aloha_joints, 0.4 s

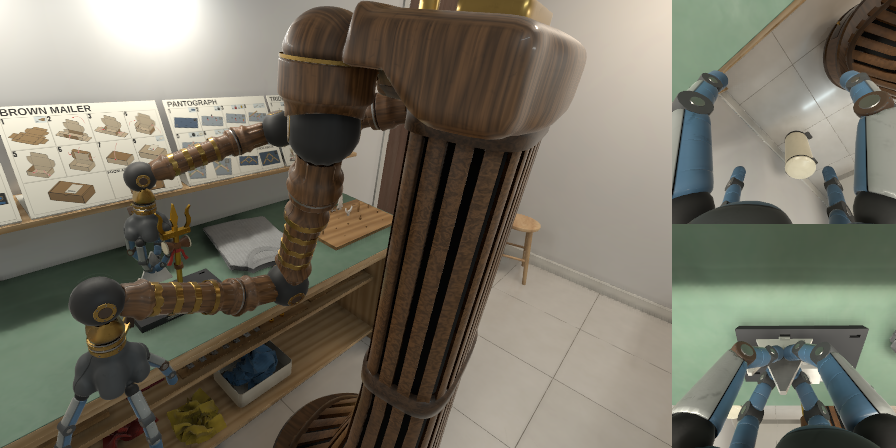R joints -12 74 -98 55 82 -74 -147, 666 245 113, -2 1 -100, -81 -58 2, 7, tips 0 -14 178, 13 -1 177, -1 13 178, -13 1 178. L joints -46 21 114 123 -21 -113 12, 305 550 67, 0 0 -100, 0 -100 0, 195, tips 0 110 179, 110 0 179, 0 -110 179, -110 0 179. Torso joints 472. Base. Camera -283 774 791, 47 -76 -45, -82 -56 10
[-0.805, 0.365, 1.998, 2.154, -0.359, -1.970, 0.206, 1.00, 0.000, 0.110, 0.179, 0.110, 0.000, 0.179, 0.000, -0.110, 0.179, -0.110, 0.000, 0.179, -0.204, 1.285, -1.715, 0.964, 1.435, -1.292, -2.558, 0.04, 0.000, -0.014, 0.178, 0.013, -0.001, 0.177, -0.001, 0.013, 0.178, -0.013, 0.001, 0.178, 0.472, 0.000, 0.000, 0.000]

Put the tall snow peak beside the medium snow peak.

[-0.805, 0.365, 1.998, 2.154, -0.359, -1.970, 0.206, 1.00, 0.000, 0.110, 0.179, 0.110, 0.000, 0.179, 0.000, -0.110, 0.179, -0.110, 0.000, 0.179, -0.196, 1.285, -1.716, 0.975, 1.431, -1.293, -2.554, 0.00, -0.002, -0.002, 0.170, 0.002, 0.009, 0.170, 0.006, -0.004, 0.168, 0.001, -0.009, 0.169, 0.472, 0.000, 0.000, 0.000]
